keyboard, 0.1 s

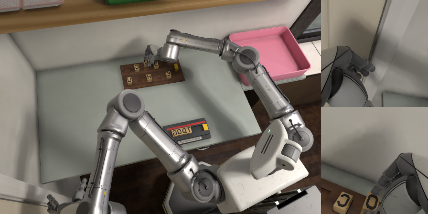R 4 1068 786, -34 94 -7, -22 0 98, 15, tips 15 29 134, 17 72 135, 7 47 76, -11 43 69. L -256 901 104, -34 67 66, 85 -8 53, 104, tips 9 10 133, 25 -112 135, 6 -113 135, -11 -113 131. Base. Camera 1137, 7 90 43, 100 -7 0

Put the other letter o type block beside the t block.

R> x14 middle 0 0 -2
